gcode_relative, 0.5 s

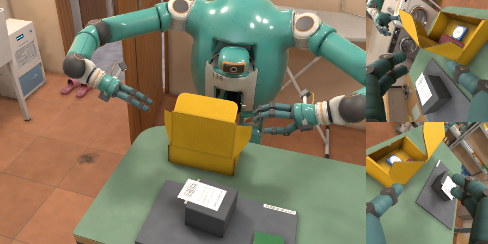R 527 -180 217, -6 90 -44, 68 36 64, 74, tips 0 -46 145, 12 45 147, -12 45 147. L 505 167 223, -4 -90 -44, -39 42 -82, 61, tips 0 39 145, 12 -39 146, -12 -38 146. Base. Camera 1378 204 844, -77 -24 -59, -31 95 1

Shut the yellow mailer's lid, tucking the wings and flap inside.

T1 G91 G1 X-16.2 Y33.1 Z-16.3 A0.0 B-12.1 C5.0 S64.0
T1 M100 (thumb) 0.0 5.6 0.1
T1 M100 (index) 0.0 -4.9 0.1
T1 M100 (middle) 0.0 -4.9 0.0
T2 G91 G1 X-1.1 Y-32.1 Z-19.3 A0.5 B1.3 C0.4 S61.4
